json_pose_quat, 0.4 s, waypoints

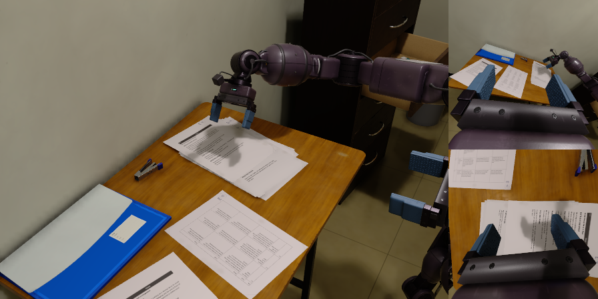R 800 -472 898, 40 53 -75, 74 -67 -8, 94. L 648 137 1148, 69 -72 -7, -70 -69 15, 94. Camera 1065 647 1674, -17 -78 -61, -97 23 -2
{"right": {"position": [0.800, -0.472, 0.898], "rotation": [0.175, -0.861, -0.368, -0.304], "gripper": 0.094}, "left": {"position": [0.648, 0.137, 1.148], "rotation": [0.314, 0.693, -0.235, 0.606], "gripper": 0.094}}

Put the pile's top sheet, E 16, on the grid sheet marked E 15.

{"right": {"position": [0.834, -0.518, 0.930], "rotation": [0.073, -0.927, -0.271, -0.250]}}
